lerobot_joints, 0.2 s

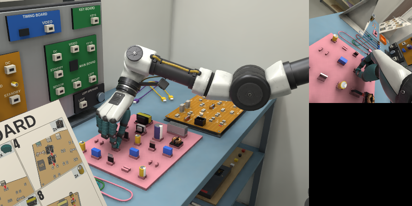R joints 62 4 47 42 -89 -67, 666 -152 33, 3 8 -100, 36 93 9, 0, tips 15 38 125, 16 55 126, 6 44 74, -10 40 66, -22 39 59. Torso joints 280. Base. Camera 420 589 489, 17 -90 -40, -98 -20 3
{"j1.pos": 61.9, "j2.pos": 4.0, "j3.pos": 47.3, "j4.pos": 41.5, "j5.pos": -88.8, "j6.pos": -66.9, "grip.pos": 0, "thumb_x.pos": 15.2, "thumb_y.pos": 37.6, "thumb_z.pos": 124.6, "index_x.pos": 16.4, "index_y.pos": 55.0, "index_z.pos": 125.7, "middle_x.pos": 6.5, "middle_y.pos": 43.6, "middle_z.pos": 74.1, "ring_x.pos": -9.8, "ring_y.pos": 40.2, "ring_z.pos": 65.9, "little_x.pos": -21.6, "little_y.pos": 39.0, "little_z.pos": 59.4, "t1.pos": 280.3, "forward.pos": 0.0, "left.pos": 0.0, "turn_left.pos": 0.0}

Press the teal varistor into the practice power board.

{"j1.pos": 61.9, "j2.pos": 4.0, "j3.pos": 47.9, "j4.pos": 41.5, "j5.pos": -89.2, "j6.pos": -66.7, "grip.pos": 0, "thumb_x.pos": 16.1, "thumb_y.pos": 50.6, "thumb_z.pos": 119.9, "index_x.pos": 18.2, "index_y.pos": 42.4, "index_z.pos": 120.2, "middle_x.pos": 6.5, "middle_y.pos": 43.6, "middle_z.pos": 71.2, "ring_x.pos": -9.8, "ring_y.pos": 40.2, "ring_z.pos": 62.9, "little_x.pos": -20.6, "little_y.pos": 39.0, "little_z.pos": 57.4, "t1.pos": 280.3, "forward.pos": -0.1, "left.pos": 0.0, "turn_left.pos": 0.0}
